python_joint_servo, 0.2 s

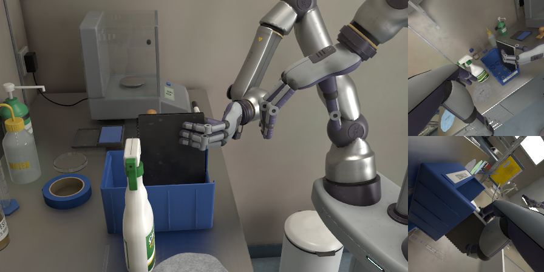R joints 14 12 136 136 61 88, 519 -208 173, 97 -24 10, 24 97 -4, 48, tips 16 19 137, 25 83 138, 5 84 138, -15 84 134. L joints -48 6 93 -31 63 31, 407 66 298, 0 0 -100, -93 36 0, 106, tips 17 12 136, 28 -115 137, 6 -116 138, -18 -116 134. Camera 840 607 643, -36 -80 -48, -91 41 1
right.servo_j([0.251, 0.210, 2.379, 2.378, 1.069, 1.531])
right.gripper.move(0.048)
right.move_thumb(0.016, 0.019, 0.137)
right.move_index(0.025, 0.083, 0.138)
right.move_middle(0.005, 0.084, 0.138)
right.move_ring(-0.015, 0.084, 0.134)
left.servo_j([-0.840, 0.108, 1.625, -0.545, 1.101, 0.534])
left.gripper.move(0.106)
left.move_thumb(0.017, 0.012, 0.136)
left.move_index(0.028, -0.115, 0.137)
left.move_middle(0.006, -0.116, 0.138)
left.move_ring(-0.018, -0.116, 0.134)

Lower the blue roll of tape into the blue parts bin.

right.servo_j([0.253, 0.181, 2.384, 2.367, 1.052, 1.551])
right.move_thumb(0.017, 0.019, 0.136)
right.move_index(0.025, 0.084, 0.138)
